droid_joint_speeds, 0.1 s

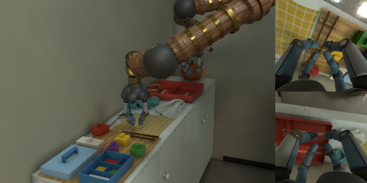R joints -30 82 109 111 105 75 42, 563 -448 945, 0 0 -100, 60 80 -1, 32, tips 0 -26 179, 25 0 178, 0 25 179, -25 0 179. L joints 45 63 -102 98 61 -83 36, 646 173 857, 0 0 -100, -93 36 0, 27, tips 0 24 179, 23 0 179, 0 -23 179, -23 0 179. Torso joints 443. Base. Camera 59 1326 1391, 43 -86 -29, -90 -44 -4

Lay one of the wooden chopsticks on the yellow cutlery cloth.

[-0.08, 0.06, 0.02, -0.05, 0.01, -0.05, 0.25, 0.84, 0.000, 0.000, 0.000, 0.000, 0.000, 0.000, 0.000, 0.000, 0.000, 0.000, 0.000, 0.000, -0.04, 0.03, -0.05, -0.01, 0.02, 0.05, -0.38, 0.86, 0.000, 0.000, 0.000, 0.000, 0.000, 0.000, 0.000, 0.000, 0.000, 0.000, 0.000, 0.000, 0.000, 0.000, 0.000, 0.00]
